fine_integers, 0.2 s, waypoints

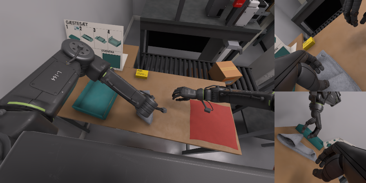R 455 -169 882, 6 46 -89, 13 88 47, 12, tips 12 27 104, 18 51 105, 3 51 105, -11 52 102, -23 54 91. L 388 -5 885, -7 -1 -100, -99 -10 7, 25, tips 13 -20 105, 17 -58 106, 3 -58 105, -10 -59 102, -23 -60 92. Base. Head 8 59. Camera 121 8 1472, 51 8 -86, 14 -99 0
45532,-16910,88197,2182,30132,7445,1170,1243,2701,10435,1762,5136,10521,327,5126,10544,-1083,5196,10222,-2344,5415,9146,38792,-533,88473,22849,-20752,-719,2474,1285,-2037,10484,1729,-5762,10578,343,-5780,10535,-1031,-5875,10226,-2305,-6031,9195,0,0,0,1449,10270

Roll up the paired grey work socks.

45532,-16893,88197,2181,30132,7443,1195,1234,2669,10491,1761,5155,10526,325,5144,10551,-1083,5189,10225,-2338,5402,9144,38578,-561,88217,21654,-22032,-789,3799,1286,-1356,10484,1813,-6418,10577,344,-6434,10532,-1029,-6526,10225,-2305,-6685,9194,-4,2,1,1449,10270
